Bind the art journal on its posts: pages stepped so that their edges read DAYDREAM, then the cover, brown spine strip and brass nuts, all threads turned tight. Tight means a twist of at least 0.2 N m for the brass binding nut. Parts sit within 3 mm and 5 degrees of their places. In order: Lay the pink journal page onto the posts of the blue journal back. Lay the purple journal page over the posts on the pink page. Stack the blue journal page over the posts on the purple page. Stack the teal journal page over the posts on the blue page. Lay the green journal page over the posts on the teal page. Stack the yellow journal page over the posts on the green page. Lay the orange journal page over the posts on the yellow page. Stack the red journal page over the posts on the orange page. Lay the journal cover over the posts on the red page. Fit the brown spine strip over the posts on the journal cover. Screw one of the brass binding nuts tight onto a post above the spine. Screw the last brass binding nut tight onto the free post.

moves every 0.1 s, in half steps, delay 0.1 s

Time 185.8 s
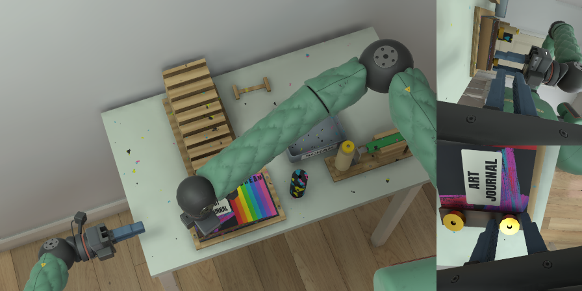C567 R477917375500600500575500434033e583832437 L442909373594500533500400500012e394844245

R502496498500390500500
R502496498500390500500e492506497
R502498498500388500500
R502498498500388500500
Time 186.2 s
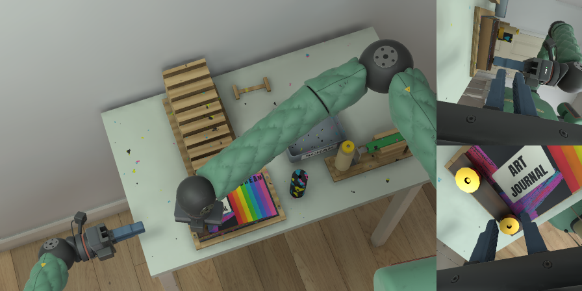C567 R477917375500600500599500511033e583832437 L442909373594500533500400500012e394843246

R502498498500388500500
R502496500500390500500
R502496500500388500500
R502496498500390500500
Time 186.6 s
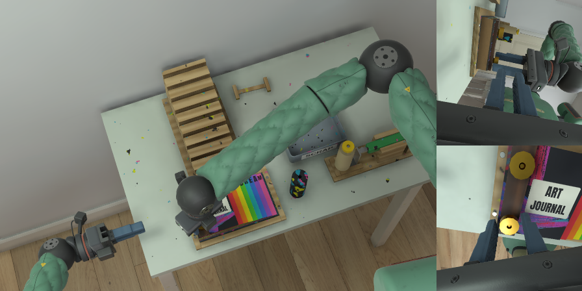C567 R477917375500600500558500581033e583833437 L442909373594500533500400500012e394843246

R502496498500388500500
R502496498500390500500
R502496498500416500500
R502498498502458500500e494498497
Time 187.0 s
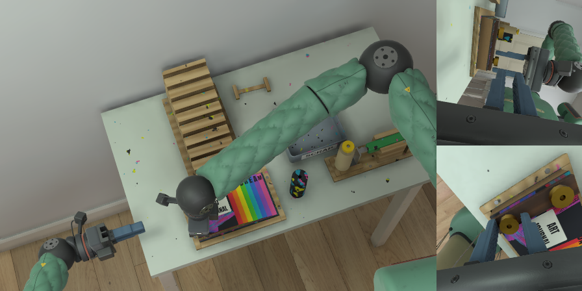C567 R477917375500600500485500599033e583833437 L442909373594500533500400500012e394843246

hold
R502496498500500500500
R502496498500502500467
R504498501
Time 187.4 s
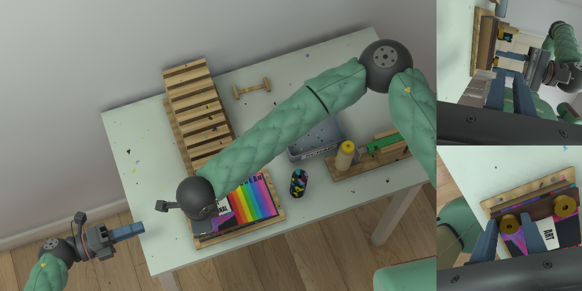C567 R477917375500600500481500598033e583832437 L442909373594500533500400500012e394844245

hold
hold
hold
hold
R502498498500524500500
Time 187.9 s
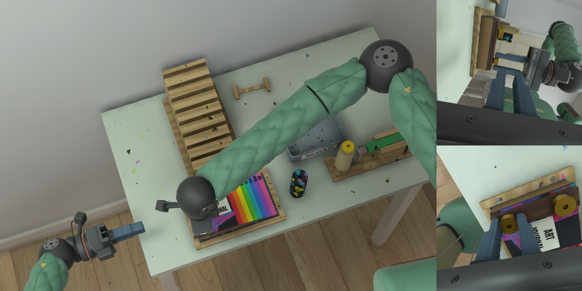C567 R477917375500600501481500598023e583832437 L442909373594500533500400500012e394844245

R502498498500566502500
R502498498500596502500
R502498498500606500500
R502498498500608500500
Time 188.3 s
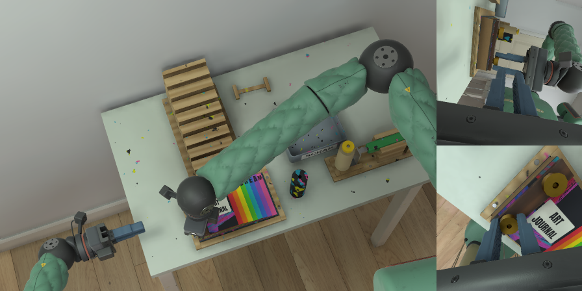C567 R477917375500600500542499591023e583833437 L442909373594500533500400500012e394844245

R502498498500608502500
R502498500500606502500e494504497
R502498500500606502500
R502498500500606502500
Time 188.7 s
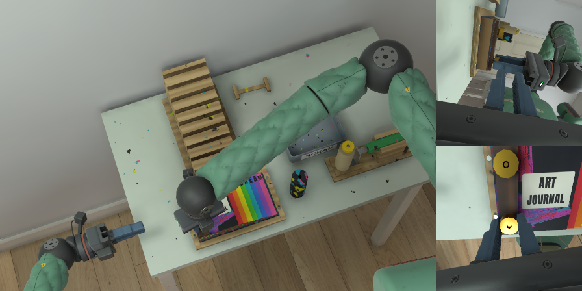C567 R477917375500600500595500533023e583832437 L442909373594500533500400500012e394845245

R502498500500608502500
R502498500500608502500
R502498498500608502500
R502498498500606502500
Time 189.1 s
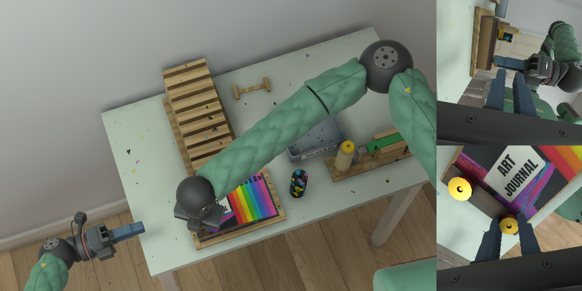C567 R477917375500600500588500453023e583833437 L442909373594500533500400500012e394845245

R502498500500606502500e494502497
R502498500500608500500
R502498500502608500500
R502498500502584500500
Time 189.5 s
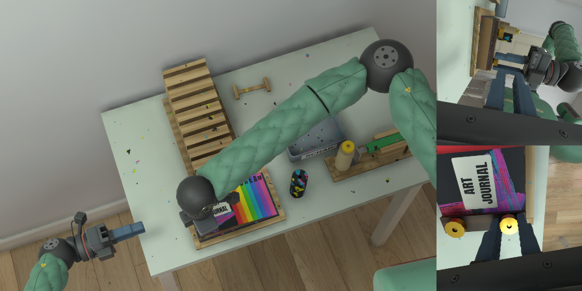C567 R477917375500600500528500404023e583832437 L442909373594500533500400500012e394845245

R502498500502540500500
hold
hold
R502498500502542500500
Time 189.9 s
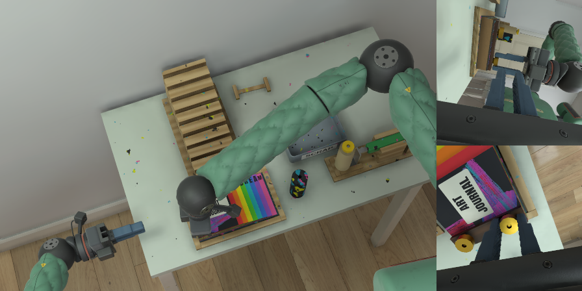C567 R477917375500600500510500401023e583832437 L442909373594500533500400500012e394845245

R502498500500584500500
R502498500500598500500
R502498498502598500500
R502498498502600500500
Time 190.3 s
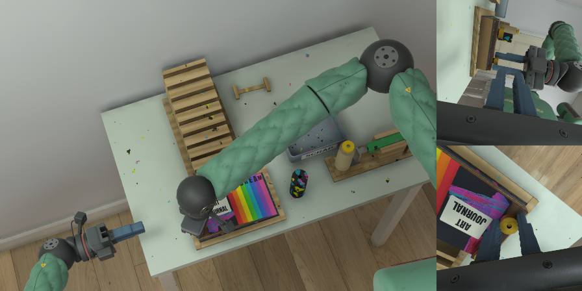C567 R477917375500600500446500416023e583832437 L442909373594500533500400500012e394845245

R502498500500600500500
R502498500500602500500
R502498500500596500500
R504498499500560500500
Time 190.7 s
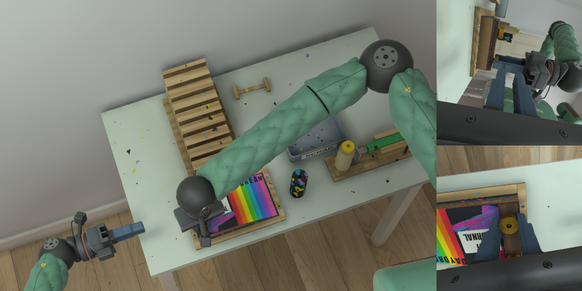C567 R477917376500600500404500473025e583832437 L442909373594500533500400500012e394845245

R502498498500522500500
R502498498
hold
R502498498500502500515
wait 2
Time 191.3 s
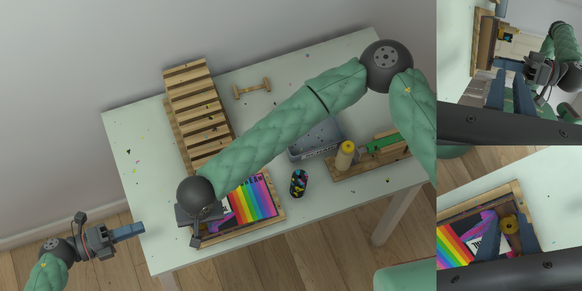C567 R477918375500600500402500482025e583832437 L442909373594500533500400500012e394845245

hold
hold
hold
R502492498
R504472499
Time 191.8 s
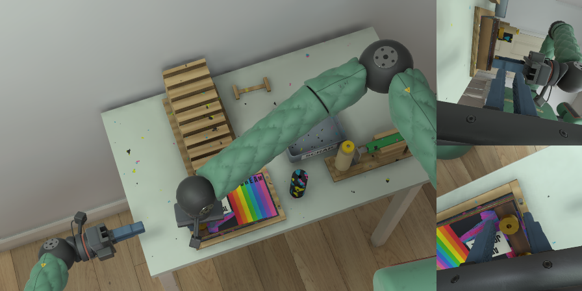C567 R477918375500600500402500483040e583832437 L442909373594500533500400500012e394845245

R508450501e504472501
R522434505
R535426511
R543428514
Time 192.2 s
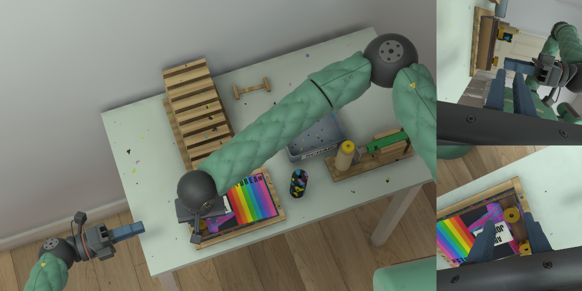C567 R480907376500600500401500483040e588824439 L442909373594500533500400500012e394844245

R544426514
R546424514
R543428512
R527456508
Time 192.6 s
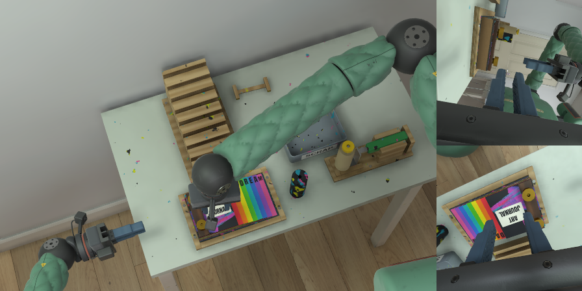C567 R489891380500600500401500483040e599815441 L442909373594500533500400500012e394844245

R512484504
R502498498
hold
hold
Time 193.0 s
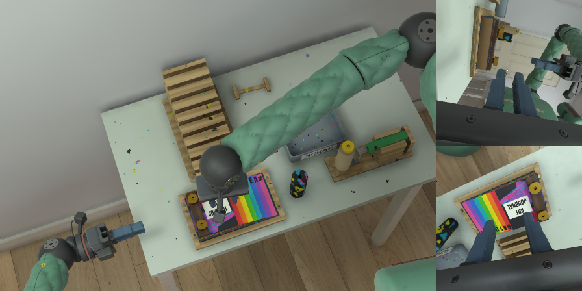C567 R491888380500600500401500483040e600814442 L442909373594500533500400500012e394844245

hold
hold
hold
hold
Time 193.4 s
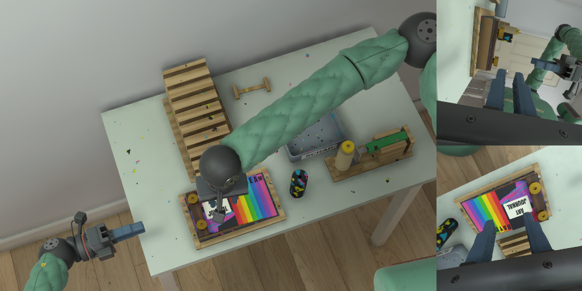C567 R491887380500600500401500483040e600814442 L442909373594500533500400500012e394844245

hold
hold
hold
hold
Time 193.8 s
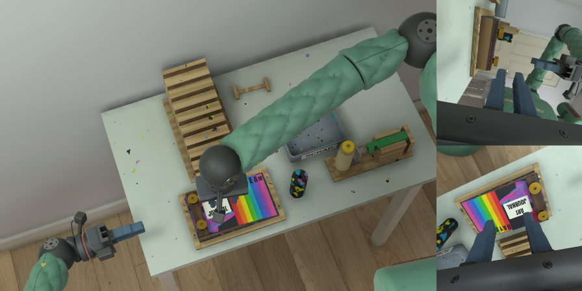C567 R491888380500600500401500483040e600814442 L442909373594500533500400500012e394844245

done
